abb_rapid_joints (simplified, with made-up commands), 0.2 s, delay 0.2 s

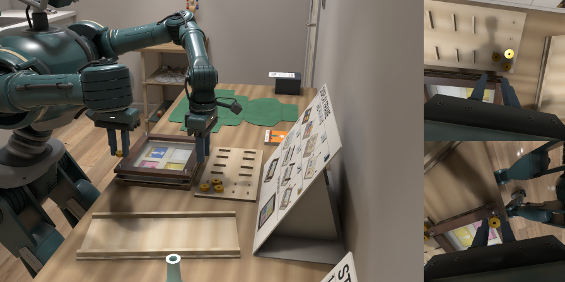R joints 101 22 -100 138 -87 79 -148, 235 -52 92, 0 0 -100, -99 13 0, 24. L joints 105 3 -110 80 -71 75 64, 462 -41 96, -1 0 -100, -12 -99 0, 32. Torso joints 329. Base. Camera 660 -1060 588, -16 90 -40, 99 17 0
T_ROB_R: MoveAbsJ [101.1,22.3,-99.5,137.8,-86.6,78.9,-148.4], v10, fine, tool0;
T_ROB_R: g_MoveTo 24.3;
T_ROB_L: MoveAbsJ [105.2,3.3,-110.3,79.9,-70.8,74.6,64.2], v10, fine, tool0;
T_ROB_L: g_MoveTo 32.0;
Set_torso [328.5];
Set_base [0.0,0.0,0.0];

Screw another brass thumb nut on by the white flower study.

T_ROB_R: MoveAbsJ [101.1,22.4,-99.5,137.8,-86.7,78.9,-148.4], v10, fine, tool0;
T_ROB_R: g_MoveTo 12.0;
T_ROB_L: MoveAbsJ [100.4,-4.1,-111.8,69.9,-71.5,72.9,68.6], v200, fine, tool0;
Set_base [-0.1,0.0,0.0];
